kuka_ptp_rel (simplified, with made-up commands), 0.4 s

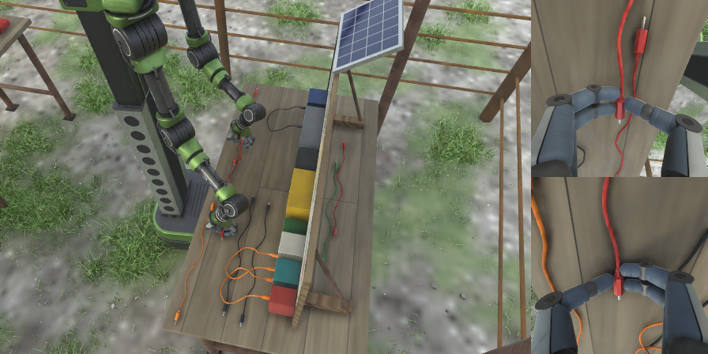R joints 41 4 68 -26 -100 -42, 298 -471 839, 3 0 -100, 100 4 3, 9, tips 0 -15 128, 12 9 131, -12 12 131. L joints -42 6 72 23 -109 38, 321 -43 879, 4 -1 -100, -99 10 -4, 6, tips 0 14 127, 12 -8 130, -12 -10 131. Torso joints 838. Base. Camera 526 -1125 2248, -5 56 -83, 100 9 0

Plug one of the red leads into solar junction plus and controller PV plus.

R: PTP_REL {A1 0.00, A2 -0.03, A3 0.05, A4 0.00, A5 -0.01, A6 0.00}
R: GRIP(0.0)
R: SET_thumb({thumb_x 0.0, thumb_y 9.1, thumb_z -5.8})
R: SET_index({index_x 0.0, index_y -7.5, index_z -4.1})
R: SET_middle({middle_x 0.0, middle_y -6.4, middle_z -3.5})
L: GRIP(0.0)
